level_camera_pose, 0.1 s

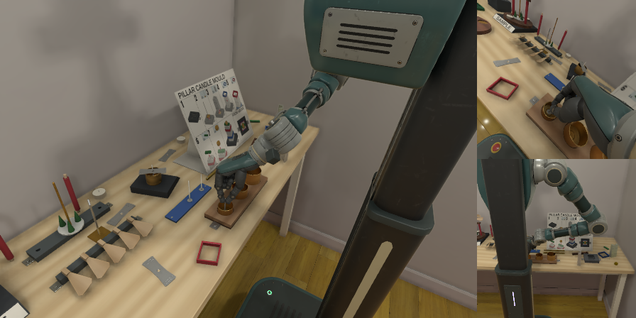R -7 475 531, -14 96 -23, -98 -10 15, 0, tips 15 41 124, 16 54 125, 6 44 69, -10 41 62, -21 40 56. Base. Camera 530, 3 55 84, 100 -5 0
R498619383486596477402490515000t500500500i500500500m500500500r500500500l500500500 B500500500

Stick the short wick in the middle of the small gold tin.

R498620383t501503499i501497499l501500501
